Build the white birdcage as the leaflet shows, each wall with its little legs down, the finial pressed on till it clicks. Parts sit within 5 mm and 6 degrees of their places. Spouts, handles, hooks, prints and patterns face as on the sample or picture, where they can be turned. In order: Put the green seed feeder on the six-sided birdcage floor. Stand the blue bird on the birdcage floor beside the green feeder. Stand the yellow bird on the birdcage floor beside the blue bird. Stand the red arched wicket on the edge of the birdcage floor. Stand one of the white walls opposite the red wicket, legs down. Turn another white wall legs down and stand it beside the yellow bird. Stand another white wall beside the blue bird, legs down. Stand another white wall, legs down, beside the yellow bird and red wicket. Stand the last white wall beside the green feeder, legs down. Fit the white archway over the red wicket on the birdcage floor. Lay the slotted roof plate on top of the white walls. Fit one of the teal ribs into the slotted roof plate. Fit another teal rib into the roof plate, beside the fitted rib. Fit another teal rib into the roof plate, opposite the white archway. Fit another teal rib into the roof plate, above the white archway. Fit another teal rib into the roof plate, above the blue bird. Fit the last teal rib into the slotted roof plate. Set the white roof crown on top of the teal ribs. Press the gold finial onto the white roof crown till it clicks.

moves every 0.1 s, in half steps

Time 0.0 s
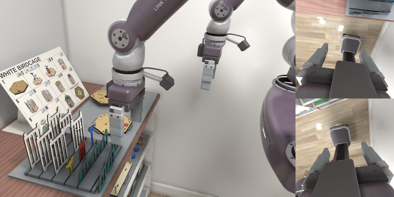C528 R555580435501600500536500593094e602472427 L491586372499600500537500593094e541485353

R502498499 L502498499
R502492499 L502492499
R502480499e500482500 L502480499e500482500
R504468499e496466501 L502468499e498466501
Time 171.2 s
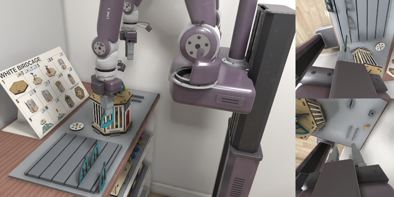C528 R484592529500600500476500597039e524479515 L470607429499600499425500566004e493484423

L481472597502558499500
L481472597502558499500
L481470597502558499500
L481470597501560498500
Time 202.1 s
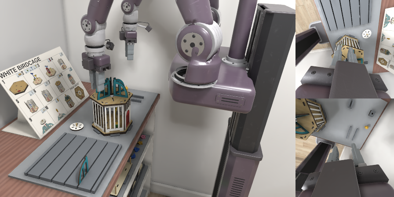C528 R484592529500600500476500597039e524479515 L459598449500600501420499560020e492482432

L495546406498482501500
L495546406498482501500
L495546406498482501500
L497548405498482501500
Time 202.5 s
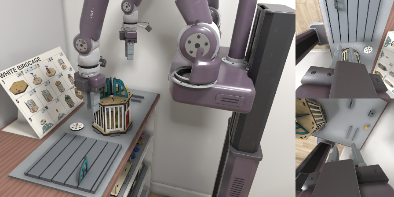C528 R484592529500600500476500597039e524479515 L457608429500600501413500549020e484487422

L495548406498480501500
L495548406498480501500
L495546408498482501500
L496546410498482501500
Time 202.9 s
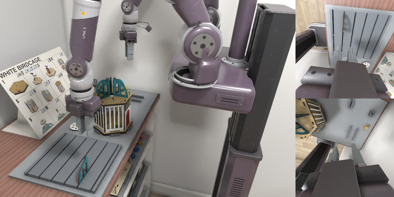C528 R484592529500600500476500597039e524479515 L455618409501600501407500536020e477495409

L497548422499486502500
L498550440499490502500
L499540467498494501500
L501528489
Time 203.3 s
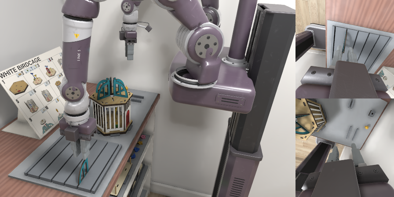C528 R484592529500600500476500597039e524479515 L454628396500600501404500528020e473504399

L504516499
L502504501
hold
hold
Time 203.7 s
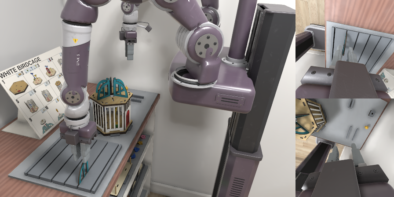C528 R484592529500600500476500597039e524479515 L454631396500600500404500528020e472506399

hold
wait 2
L501498502
hold
hold
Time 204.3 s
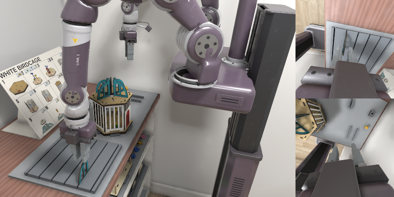C528 R484592529500600500476500597039e524479515 L454631396500600500404500528020e472506399

hold
L502510501
L504522501501500502500
L502532501
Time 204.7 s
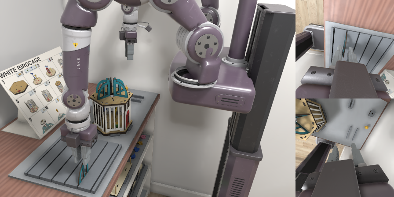C528 R484592529500600500476500597039e524479515 L454634396500600500404499528020e471509399

L502536499
L502532499
L502524499
L504512501
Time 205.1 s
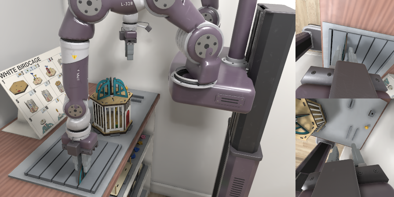C528 R484592529500600500476500597039e524479515 L454641396500600500404500528020e469515399

L502502501
hold
L502498499498500501480
L502498499
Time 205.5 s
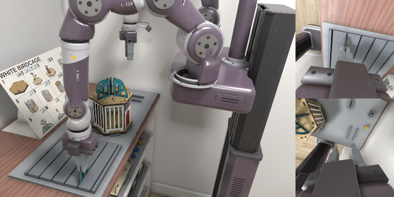C528 R484592529500600500476500597039e524479515 L454641396499600499404499528004e469516399

hold
hold
hold
hold
L502486499
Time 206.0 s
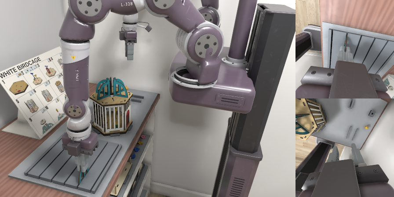C528 R484592529500600500476500597039e524479515 L454641396499600499404499528004e469516399

L502472501
L502450508
L505434519500496500500
L512432544502490499500
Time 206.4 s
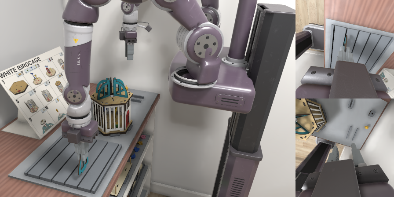C528 R484592529500600500476500597039e524479515 L455629399499600499403499525004e472507401

L517438570502486499500
L519444584499484498500
L521446590499482498500
L521446592502482499500
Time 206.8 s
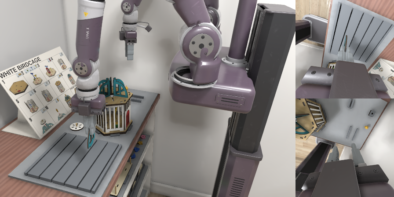C528 R484592529500600500476500597039e524479515 L459617417499600499401499513004e479495414

L523448589502482499500
L523448589502480499500
L521448590501480498500
L521448590501482498500
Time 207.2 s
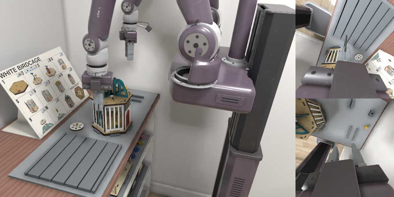C528 R484592529500600500476500597039e524479515 L463606437499600499400499499004e488486427

L521448590502482499500
L521446590502482499500
L521448590502482499500
L521452592502482499500
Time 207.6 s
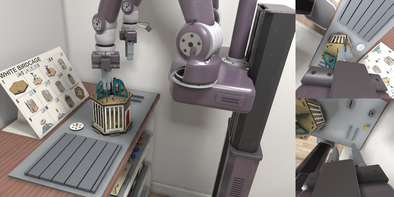C528 R484592529500600500476500597039e524479515 L467595456499600499401499485004e498480435

L520462588501482498500
L517496568501486498500
L512530544502490499500
L506538521
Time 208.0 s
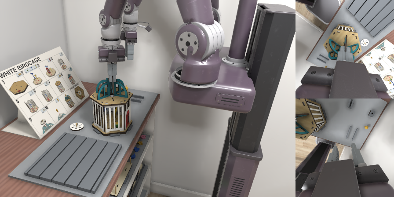C528 R484592530500600500476500597039e524479515 L470596470500600499403500476004e500481443

L504530505
L502520499
L501514498
hold
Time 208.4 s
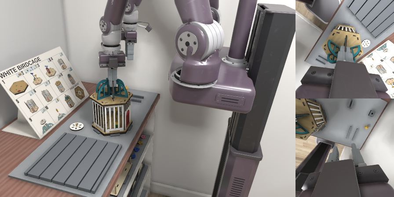C528 R484592529500600500476500597039e524479515 L470601470500600500403500476004e498485445

hold
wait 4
L503498497
hold
hold
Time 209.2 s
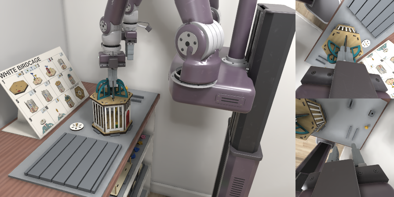C528 R484592530500600500476500597039e524479515 L470601470500600500403500476004e498485445

L501500498
hold
L501502498
L502506499
L502508499
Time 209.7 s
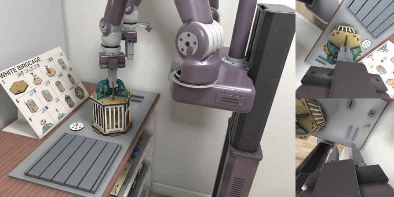C528 R484592530500600500476500597039e524479515 L470601470500600500403500476004e498485445

L501510498
L501510498
L501508498
L502504499
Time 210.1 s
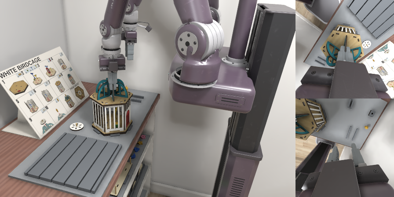C528 R484592530500600500476500597039e524479515 L470604470500600500403500476004e497487446

L501506498
L501506498
hold
hold
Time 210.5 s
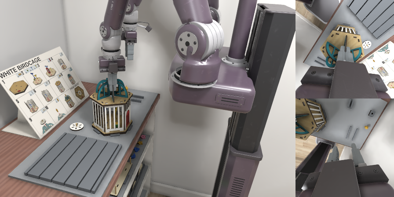C528 R484592530500600500476500597039e524479515 L470605470500600500403500476004e496488447

L501502498
L501508498
L501510498
L501512498
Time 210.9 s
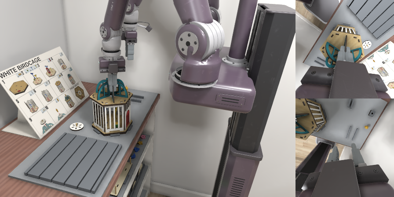C528 R484592529500600500476500597039e524479515 L470605470500600500403500476004e496488447

hold
hold
L501506498
L501502498
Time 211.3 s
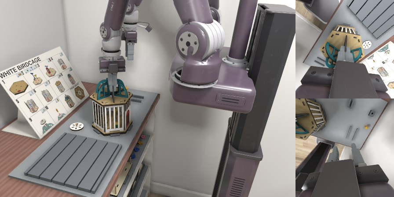C528 R484592530500600500476500597039e524479515 L470605470500600500403500476004e496488447

L501500498
hold
hold
L501500498500500500516
hold
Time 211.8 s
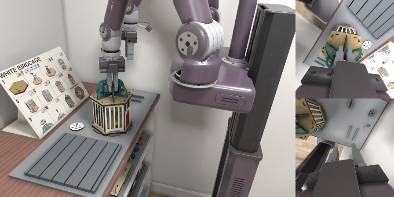C528 R484592530500600500476500597039e524479515 L470606470500600500403500476020e496488447

hold
hold
hold
hold
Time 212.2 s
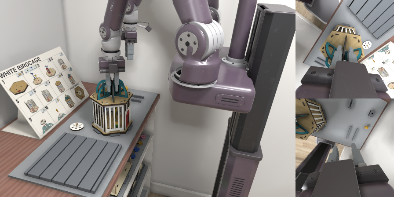C528 R484592530500600500476500597039e524479515 L470606470500600500403500476020e496488447

hold
hold
hold
hold
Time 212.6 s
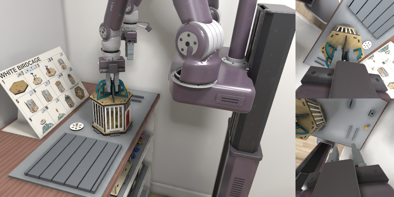C528 R484592530500600500476500597039e524479515 L470606470500600500403500476020e496488447

hold
hold
hold
hold
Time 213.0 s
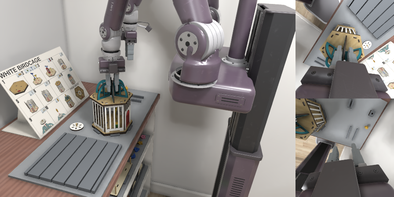C528 R484592530500600500476500597039e524479515 L470606470500600500403500476020e496488447

hold
hold
hold
hold
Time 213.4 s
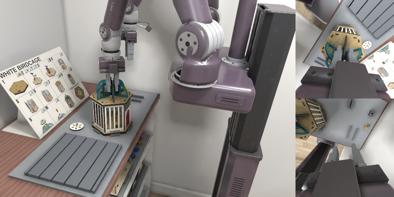C528 R484592530500600500476500597039e524479515 L470606470500600500403500476020e496488447

R502486499 L502488499
R502480501500502500500 L502472499
R498502517500508500500 L498448499
R496530537500516500500 L489432499500502500503
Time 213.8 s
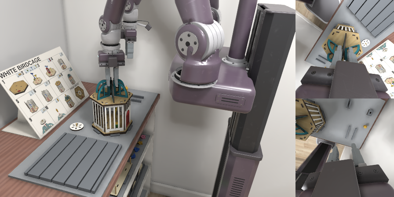C528 R484592532500600500480500598039e524479516 L469597470500600500403500476021e498484445

R494556552500522500500 L461438502500506500500
R491574558501526502500 L431456505500508500500
R490582561501526502500 L410486504500510500500
R492582560502526499500 L402512504500514500500
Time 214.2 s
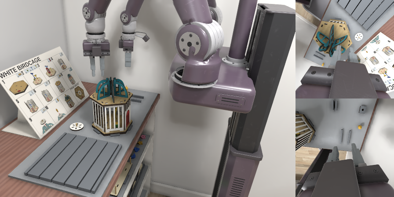C528 R482608545500600499499501600039e516490526 L453591471500600501401500483023e495483442

R493582558502526501500 L402528504498514501500
R493582558502526501500 L405536503499512502503
R494580560502526501500 L420550504501510502500
R493580558502524501500 L438566503501508502500
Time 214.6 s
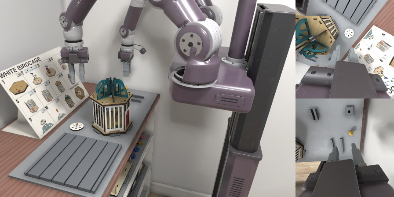C528 R480627558500600499518500598039e509507537 L434600472501600500400501491026e481497444

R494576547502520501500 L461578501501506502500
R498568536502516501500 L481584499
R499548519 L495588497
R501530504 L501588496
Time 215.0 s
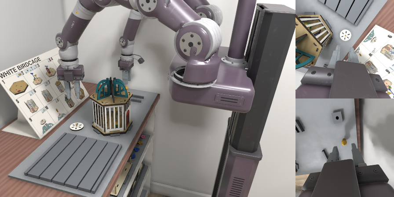C528 R479640565500600500527500596039e507521544 L429619472501600499400501494026e474513447

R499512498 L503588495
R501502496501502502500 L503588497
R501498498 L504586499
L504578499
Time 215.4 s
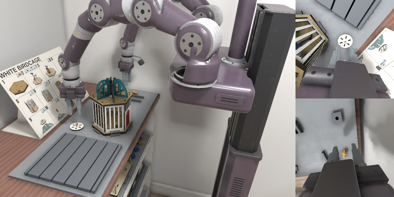C528 R479641565499600500528500596039e507523544 L429638472501600499400501494026e471528449

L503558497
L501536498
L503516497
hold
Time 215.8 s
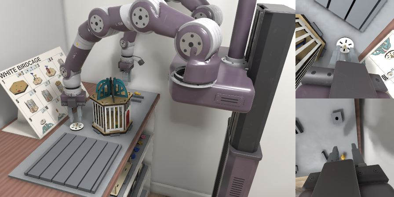C528 R479641565499600500528500596039e507523544 L430645472500600500400500494026e470536449

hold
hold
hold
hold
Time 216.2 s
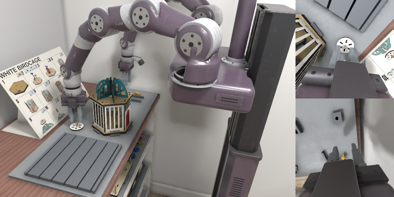C528 R479641565499600500528500596039e507523544 L430645472500600500400500494026e470536449

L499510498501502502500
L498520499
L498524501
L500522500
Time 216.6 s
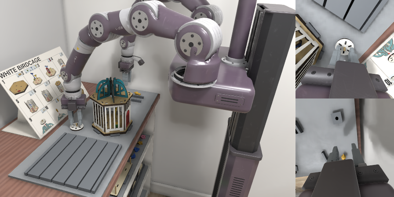C528 R479641565499600500528500596039e507523544 L429649472500600500400500494026e470540449

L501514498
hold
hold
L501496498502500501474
